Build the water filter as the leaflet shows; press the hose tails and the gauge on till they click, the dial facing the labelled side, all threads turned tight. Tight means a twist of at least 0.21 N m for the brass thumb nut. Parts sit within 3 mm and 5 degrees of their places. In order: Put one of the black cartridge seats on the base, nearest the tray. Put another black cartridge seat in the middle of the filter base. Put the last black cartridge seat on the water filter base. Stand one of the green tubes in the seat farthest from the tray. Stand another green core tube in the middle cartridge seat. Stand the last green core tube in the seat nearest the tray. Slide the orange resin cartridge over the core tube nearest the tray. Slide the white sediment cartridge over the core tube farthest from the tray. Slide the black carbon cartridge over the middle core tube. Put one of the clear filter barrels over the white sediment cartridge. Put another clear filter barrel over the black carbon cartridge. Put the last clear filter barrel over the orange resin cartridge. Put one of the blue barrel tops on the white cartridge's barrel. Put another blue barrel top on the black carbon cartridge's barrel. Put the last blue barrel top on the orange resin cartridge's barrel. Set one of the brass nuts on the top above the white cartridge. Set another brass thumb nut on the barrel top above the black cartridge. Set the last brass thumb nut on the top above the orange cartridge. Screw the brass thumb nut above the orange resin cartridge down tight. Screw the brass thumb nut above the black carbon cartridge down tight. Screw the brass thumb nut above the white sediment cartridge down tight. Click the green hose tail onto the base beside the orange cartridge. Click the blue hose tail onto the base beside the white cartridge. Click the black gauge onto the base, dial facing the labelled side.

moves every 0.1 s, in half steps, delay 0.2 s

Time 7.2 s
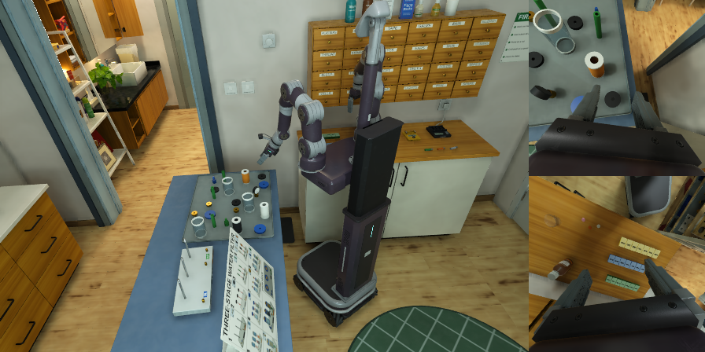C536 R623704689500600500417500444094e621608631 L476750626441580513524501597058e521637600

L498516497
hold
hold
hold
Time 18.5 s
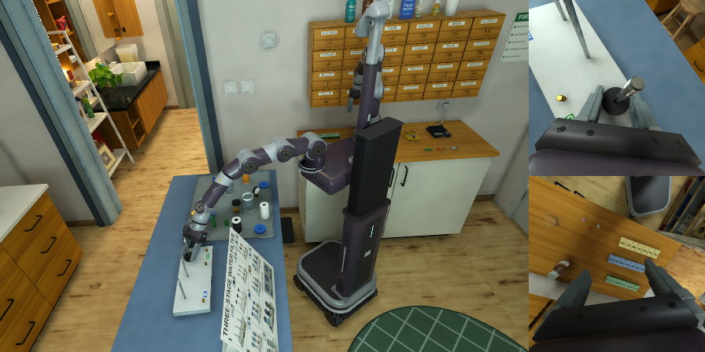C536 R623704688500600500417500444094e621608631 L398769475464578449418500558047e469681527

hold
hold
L503502500502500499510
L503502500502500499509
hold
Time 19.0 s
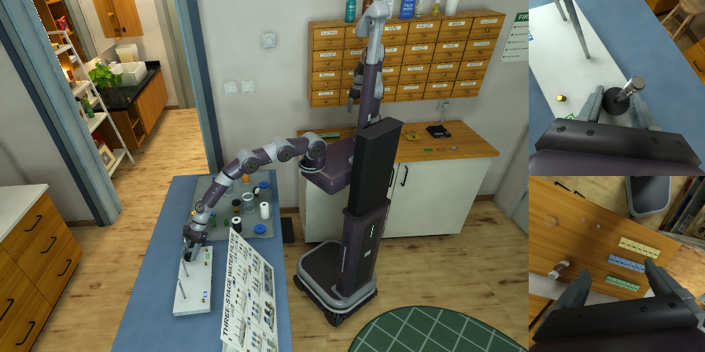C536 R623704688500600500417500444094e621608631 L398769475464578449418500558047e469681527

hold
L503486500
L503458500
L501426502
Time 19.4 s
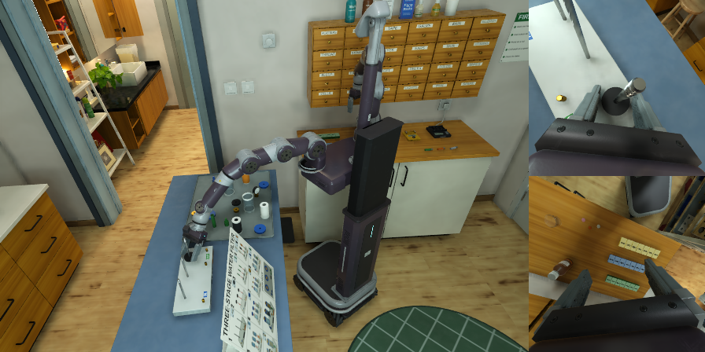C536 R623704688500600501417500444094e621608631 L398769475464579450418500558056e469680527

L505402504
L505398514
L505408528502498499500
L507432551
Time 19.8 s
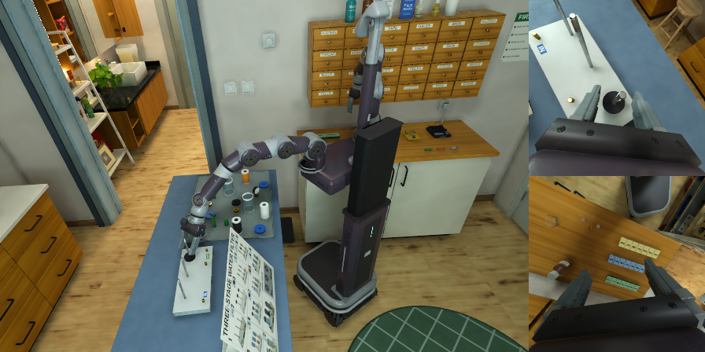C536 R623704688500600501417500444094e621608631 L398752475464578449418500558056e471664529

L509454577503498498500
L511474595505496497500
L514490606505496497500
L513498611505496497500
